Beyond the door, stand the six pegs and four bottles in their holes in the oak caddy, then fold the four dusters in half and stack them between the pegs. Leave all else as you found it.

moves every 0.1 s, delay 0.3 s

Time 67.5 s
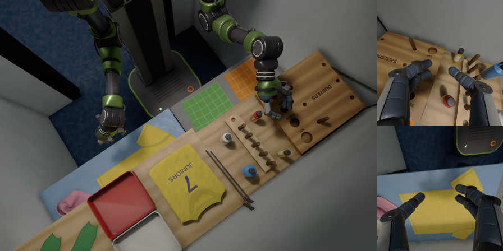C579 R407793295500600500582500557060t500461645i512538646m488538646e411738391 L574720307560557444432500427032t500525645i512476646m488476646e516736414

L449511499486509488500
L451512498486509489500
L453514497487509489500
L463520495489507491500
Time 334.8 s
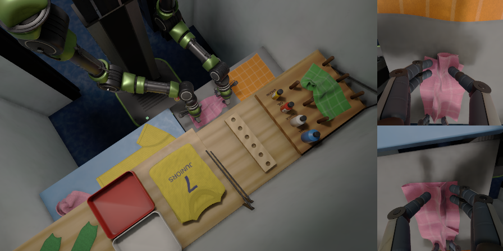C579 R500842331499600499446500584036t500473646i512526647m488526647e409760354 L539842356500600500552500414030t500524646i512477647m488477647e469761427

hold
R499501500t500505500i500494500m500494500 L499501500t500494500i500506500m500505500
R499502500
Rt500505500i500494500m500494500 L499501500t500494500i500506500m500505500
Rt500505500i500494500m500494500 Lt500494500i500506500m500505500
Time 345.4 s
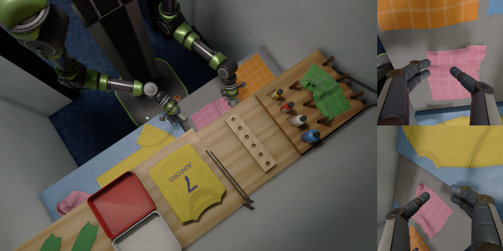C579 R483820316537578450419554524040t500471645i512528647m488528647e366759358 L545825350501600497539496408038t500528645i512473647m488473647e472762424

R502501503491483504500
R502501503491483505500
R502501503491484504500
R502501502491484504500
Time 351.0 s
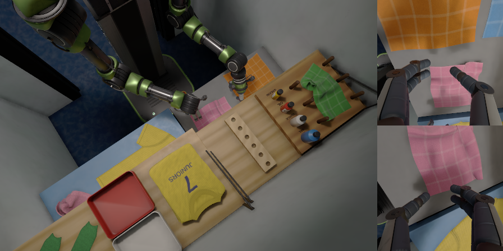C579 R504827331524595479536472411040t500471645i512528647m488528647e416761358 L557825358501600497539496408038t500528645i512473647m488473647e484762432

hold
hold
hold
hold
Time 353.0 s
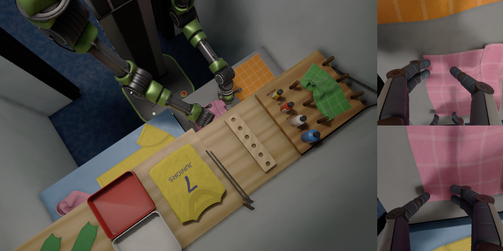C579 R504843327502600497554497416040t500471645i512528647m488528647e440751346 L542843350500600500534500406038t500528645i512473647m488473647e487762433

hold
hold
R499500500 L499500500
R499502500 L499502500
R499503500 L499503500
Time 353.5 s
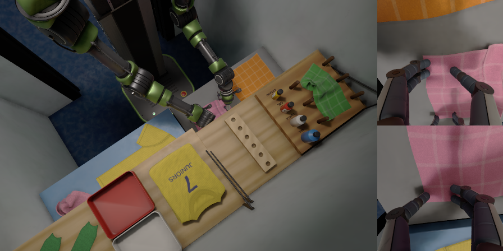C579 R504843327502600498554497416040t500471645i512528647m488528647e441751346 L542843350500600500534500406038t500528645i512473647m488473647e487762433

R499504500 L499504500
R499504500 L499505501
R499505500 L499504501
Rt500500501
R499504500 L499503500
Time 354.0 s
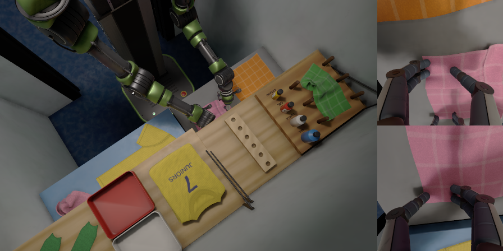C579 R504844327502600498554497416040t500471645i512528647m488528647e442750345 L542844350500600500534500406038t500528645i512473646m488473646e487762432

R499503500
Lm500500501
hold
L499503501t500500501m500500501
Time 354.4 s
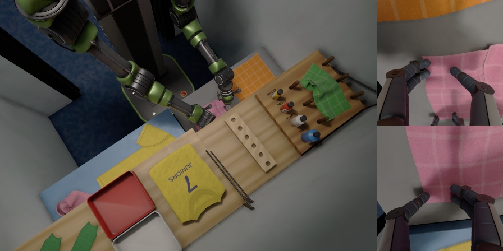C579 R504844327501600498554498416040t500471645i512528647m488528647e443750345 L542844350500600500534500406038t500528645i512473646m488473646e487762432

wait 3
Rt500504500i500496500m500496500 Lt500495500i500504500m500504500
Rt500505500i500495500m500495500 Lt500494500i500505500m500505500
Ri500495500m500495500 L499503501
Rt500505500i500495500m500494500 Lt500499499i500505500m500501500
R499503500t500505500i500495500m500494500 Li500505500
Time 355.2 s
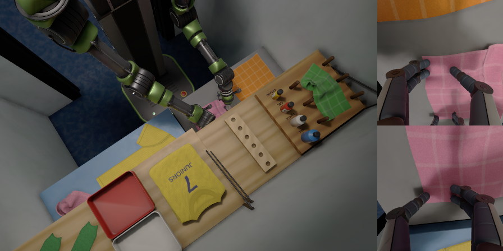C579 R504844327501600498554498416039t500471645i512526647m488527647e443750345 L542844350500600500534500406037t500527646i512473647m488473647e487762432

Rt500506500i500495500 Li500505500
Rt500501499i500495500m500493499 Li500505500
R499503500i500495500m500493499 Li500505500
Ri500495500m500493499 Lt500495499i500504499m500504499
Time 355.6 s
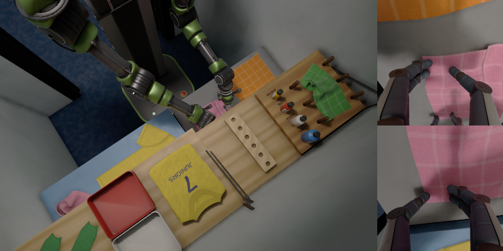C579 R504844327501600498554498416034t500471646i512520647m488524647e442750345 L542844350500600500534500406034t500526645i512478647m488473646e487762432

Rt500501500i500495500m500498500 L500502500t500489497i500509497m500508498
Rt500500501i500495500 Lt500485495i500513496m500512497
R498503502i500495500 Lt500488496
R498504502i500494500 Lt500492498i500510498m500508499
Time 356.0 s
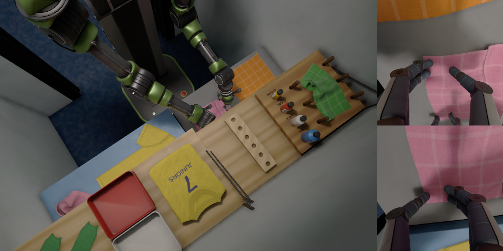C579 R505844327502600498554497416030t500471645i512514647m488521647e442750345 L542844350500600500534500406030t500524645i512478647m488475646e487762432

R499500500t500499500i500494500 L499499500500500500500t500506505i500497503m500498503
Ri500494500 Lt500505505i500498504m500499503
Ri500494500 L499500501t500502503i500500502m500501502
R499500501i500494500 Lt500497501i500503501m500503501
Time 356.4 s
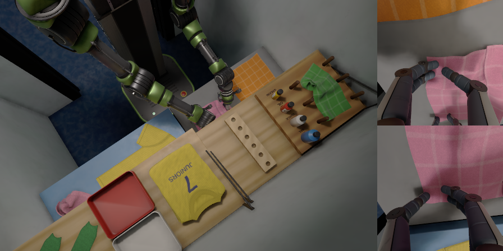C579 R505844327501600498554497416027t500471646i512508647m488521647e442750345 L542845350500600500534500406005t500510641i512491643m488485644e487762432

Rt500504499i500497498m500496499 Lt500496500i500504500m500504500
Rt500506499i500497498m500495499 Lt500495500m500504500
Rt500510498i500495497m500492498 Lt500500501i500498500m500500501
R500498500t500505499i500502499m500498499 L500500500t500512500i500485500m500490500
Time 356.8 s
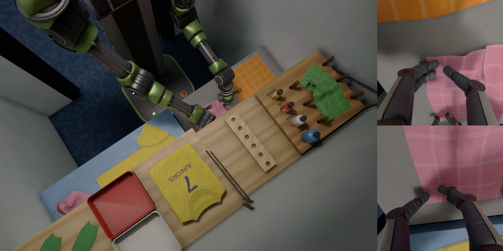C579 R505844327502600497554497416024t500470646i512503648m488520647e442750345 L542844350500600500534500406008t500513645i512490646m488486646e487762432

R500495500t500495500i500518501m500509500 L500498500t500523500i500473500m500479500
R499494500t500486501i500528502m500520501 L499496500t500530499i500467499m500471499
R499494500t500486501i500529501m500520501 L499494500t500527498i500472498m500473498
R499495500t500491501i500521500m500513500 Lt500512499i500491500m500491500
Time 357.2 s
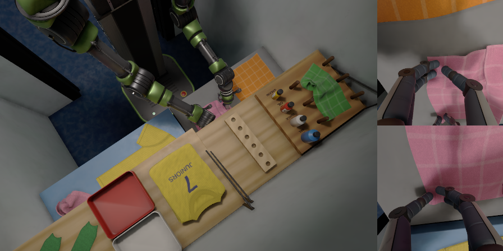C579 R505844327502600497554497416013t500478644i512501645m488515646e442751345 L542844350500600500534500406016t500517646i512484646m488483646e487762432

Ri500512500m500506500 L500497499t500499501i500503501m500502501
L500498498t500494501i500507501m500506501
R500499499 L501499496i500506501
R501500499 L501499495t500497500i500503500m500503500
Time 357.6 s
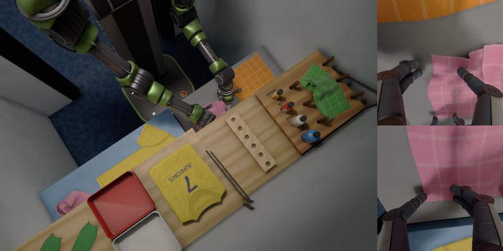C579 R505842327502600497554497416053t500464645i512532647m488535647e441751346 L542843350500600500534500406069t500543644i512457646m488458646e487762433

R501500498501500500500 L502499495501500500500
L502499495m500501500
R500500499 L502499495
R500500499 L501499496
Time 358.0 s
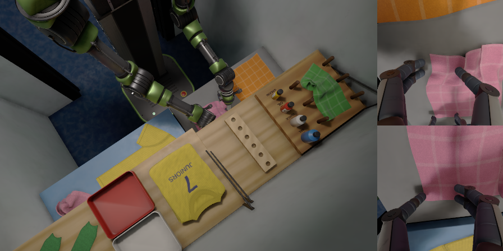C579 R505842327502600498554497416055t500463646i512535647m488536647e441751345 L543842349500600500534500406057t500538645i512464647m488463646e487762431

L501499497
R499501499500500501500 L500500498
R499502500 L500502499
R499503500 L499503499
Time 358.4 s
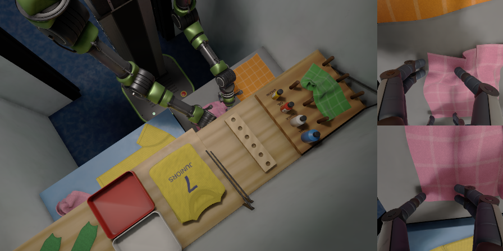C579 R505842326501600498554498416055t500463646i512535647m488536647e442750345 L544842347500600501534501406056t500537645i512464646m488464647e489762430

R499503501 L499504500
R499502501
hold
hold
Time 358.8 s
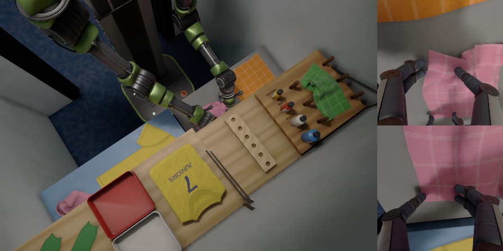C579 R505843326501600499554498416055t500463646i512535647m488536647e444749344 L544843347500600501534501406056t500537645i512464646m488464647e489762429

hold
R499501500 L500501500
R499503500 L500503500
R499504500 L500504500
R499505500 L499505501
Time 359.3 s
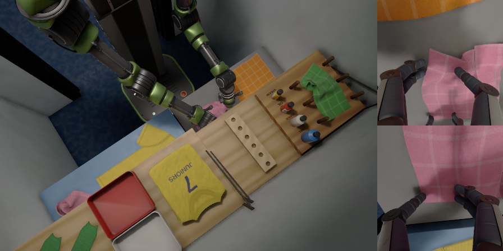C579 R505844326500600499554499416055t500463646i512535647m488536647e444749344 L544844347500600501534501406056t500537645i512464646m488464647e489762429

R499506500
R499505500
Lt500502501
R499504500i500501500 L499505502
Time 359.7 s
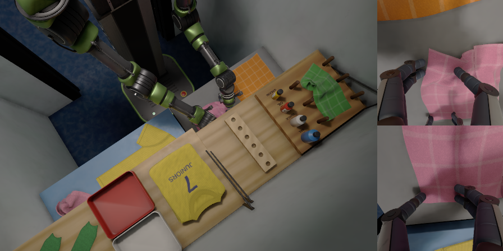C579 R505844326500600499554499416055t500463645i512535647m488536647e445748343 L544844346500600500534500406055t500536645i512464646m488464646e489762429

hold
L499505502
Ri500502500 Lt500503501
Rm500501500
hold
Rt500500501
Rm500502501
R499503501500500500500 L499505502501500500500t500504501m500501501
Ri500500501 L499504502500500500500i500500501
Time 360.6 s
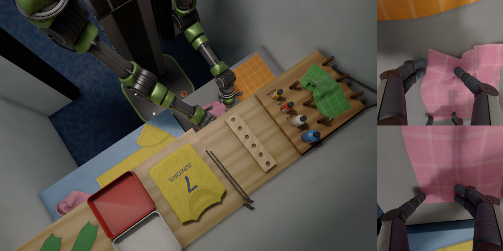C579 R505844326500600499554499416056t500463645i512536646m488535646e446748343 L544844346500600500534500406055t500536645i512464646m488464646e489762429

R499504500i500499500
hold
hold
hold
hold
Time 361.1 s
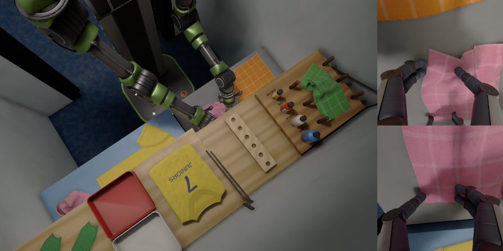C579 R505844326500600500554500416056t500463646i512536647m488535647e446748343 L544844347500600500534500406056t500538646i512465647m488465647e489762429

Li500499500m500499500
R499503501500500500500m500503500
R499504501501500500500 Lt500502500
L499504501i500499500
hold
R499503501m500503501
Rt500500499
hold
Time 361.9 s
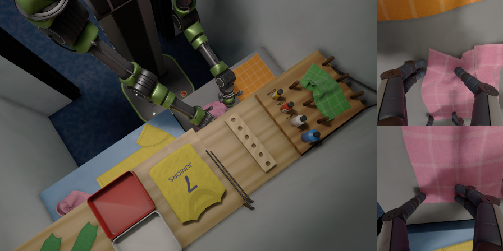C579 R505844326500600501554501416056t500463646i512536646m488535646e446747342 L544844346500600500534499406056t500537646i512464646m488464646e489762429

hold
Rt500501500i500499500m500501501 Lt500501500i500501500m500501500
Rt500505500i500495500m500496500 Lt500495500i500505500m500505500
hold
Rm500495500
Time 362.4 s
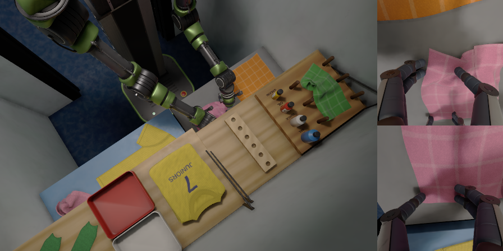C579 R505844326500600500554500416056t500463645i512536646m488535646e446748343 L544844346500600500534499406056t500537646i512464646m488464646e489762429

R498503502t500504500i500495500 Lt500499500i500505500
Rt500504500 Li500505500m500505500
Rt500505500m500496500 Li500505500m500501500
Rt500504500i500495500 Li500505500
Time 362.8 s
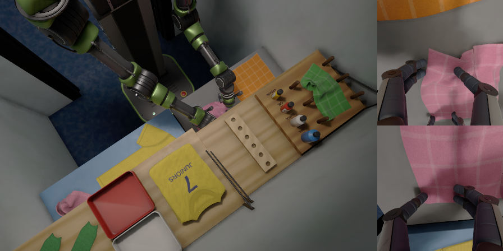C579 R506844325500600500554500416049t500467645i512533646m488533646e446748343 L544844346500600500534499406053t500536646i512467647m488465647e489762429

Rt500504500 Lt500499500i500505500m500499500
Rt500504500i500500501m500500501
Rt500504500 Li500501500m500501500
Rt500505500 Lt500490498i500507499m500507499
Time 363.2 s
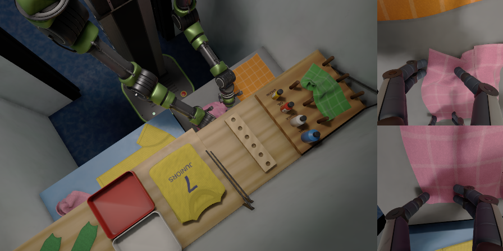C579 R506844325500600500554499416044t500472645i512533646m488533646e446748343 L544844346500600500534500406053t500537646i512468647m488466646e489762429

Rt500504500i500499500 Lt500482496i500514497m500514498
Rt500505500 Lt500477494i500518496m500518497
Rt500505500 Lt500482495i500520496m500516497
Rt500505500i500499500 Lt500487496i500517497m500513497
Rt500505500 Lt500491498i500512498m500512498
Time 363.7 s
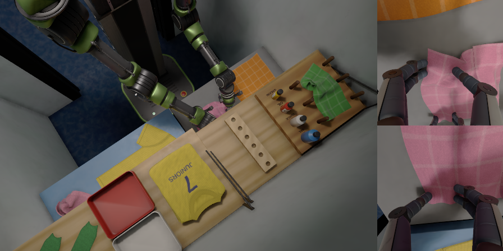C579 R506844326500600499554499416041t500477645i512534647m488534647e446748343 L544844347500600500534500406035t500524643i512471646m488474645e489762429

Rt500505500 Lt500492498i500509498m500510498
Rt500506500 Lt500493499i500508499m500508499
Rt500506500 Lt500494499i500507499m500507499
Rt500507499i500499500m500499500 Lt500493498i500508498m500507498
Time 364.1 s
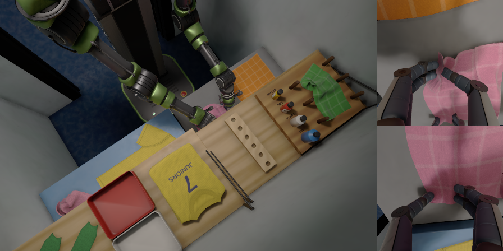C579 R506844326500600500554500416037t500480646i512534647m488534647e446748343 L544845347500600500534500406000t500508639i512492642m488490642e489762429

Rt500508499m500499500 Lt500492497i500509497m500507498
Rt500508499m500499500 Lt500491497i500510497m500508498
Rt500507499 Lm500508497
Rt500506499 Lt500490496i500510496
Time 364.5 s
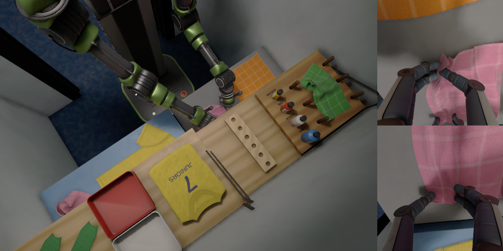C579 R505844326500600500554500416035t500483646i512535647m488536647e446748343 L544845347500600500534500406000t500507640i512493643m488493643e489762429

Rt500506499 Li500511495m500509496
Rt500505500
Rt500505500 Lt500490495
Rt500505500
